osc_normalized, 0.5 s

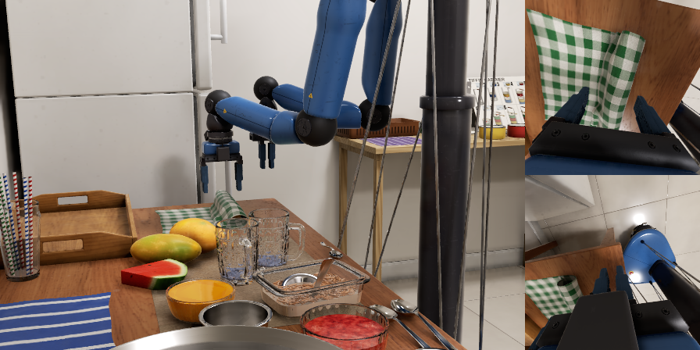R 402 -140 870, 1 1 -100, -83 -56 -1, 16. L 453 74 841, 0 0 -100, -83 -56 0, 81. Base. Camera -227 1548 1176, 35 -92 -18, -94 -35 -2

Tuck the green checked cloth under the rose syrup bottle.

[-0.084, -0.100, 0.014, 0.000, 0.000, 0.000, 0.67, 0.000, 0.000, 0.000, 0.000, 0.000, 0.000, -0.72, 0.000, 0.000, 0.000]
